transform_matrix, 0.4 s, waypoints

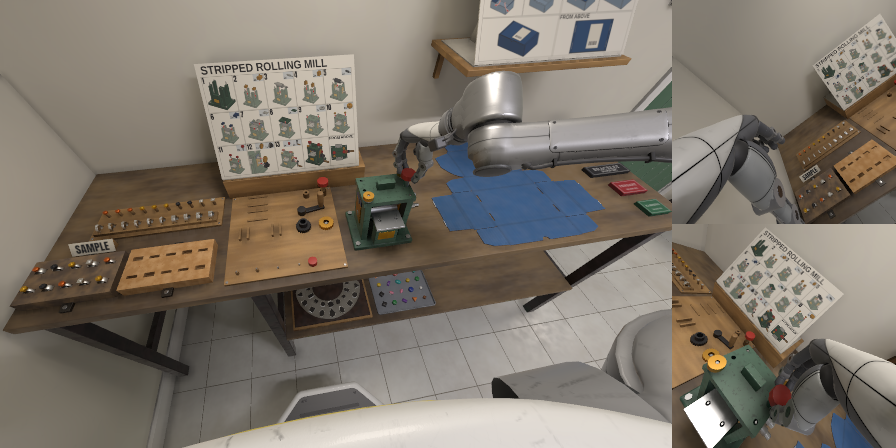R 571 -254 198, 0 0 -100, 95 32 0, 26, tips 15 29 134, 26 70 135, 7 72 135, -11 46 60. L 435 517 445, 0 0 -100, -100 0 0, 104, tips 9 10 133, 25 -112 135, 6 -113 135, -11 -113 131. Base. Head -9 51. Camera 128 -11 600, 61 -10 -78, -16 -99 0
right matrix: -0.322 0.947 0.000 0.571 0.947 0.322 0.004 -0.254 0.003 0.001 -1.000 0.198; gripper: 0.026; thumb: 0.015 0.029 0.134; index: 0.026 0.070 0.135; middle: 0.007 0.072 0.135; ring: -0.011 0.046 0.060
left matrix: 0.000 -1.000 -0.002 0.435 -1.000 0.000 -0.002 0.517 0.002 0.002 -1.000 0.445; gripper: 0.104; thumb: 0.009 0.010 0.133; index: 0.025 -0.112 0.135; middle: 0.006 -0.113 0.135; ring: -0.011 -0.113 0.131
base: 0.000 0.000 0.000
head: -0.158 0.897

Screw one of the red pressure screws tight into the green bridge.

right matrix: -0.666 0.746 -0.002 0.571 0.746 0.666 -0.002 -0.256 0.000 -0.003 -1.000 0.198; gripper: 0.029; thumb: 0.015 0.027 0.133; index: 0.027 0.072 0.135; middle: 0.007 0.074 0.135; ring: -0.011 0.045 0.061
left matrix: 0.000 -1.000 -0.002 0.435 -1.000 0.000 0.000 0.517 0.000 0.002 -1.000 0.445
